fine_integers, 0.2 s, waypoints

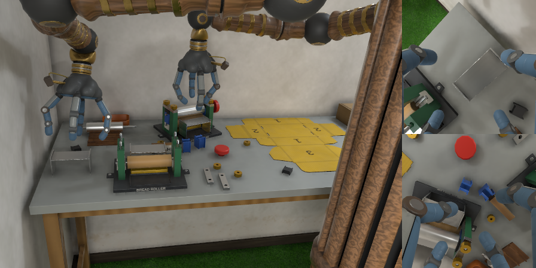R 616 216 188, 0 -1 -100, 17 99 -1, 54, tips 0 -37 179, 67 0 178, 0 37 179, -67 0 179. L 549 630 131, -32 18 -93, 19 97 12, 134, tips 0 77 179, 76 0 179, 0 -77 179, -76 0 179. Base. Camera -489 649 594, 84 -35 -41, -36 -93 6
61602,21568,18834,2678,31255,-85,5432,0,-3687,17881,6686,42,17850,6,3706,17881,-6745,4,17922,54899,63018,13059,-2344,-27810,-2146,13441,0,7681,17903,7633,-22,17900,30,-7720,17915,-7616,26,17902,0,0,0

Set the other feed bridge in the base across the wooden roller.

61630,21554,18880,2678,31265,-81,5465,0,-3683,17884,6765,42,17871,5,3788,17863,-6779,4,17909,55201,64976,8559,-2288,-27869,-2452,13484,0,7661,17902,7611,-22,17888,30,-7731,17916,-7523,25,17916,29,-48,7
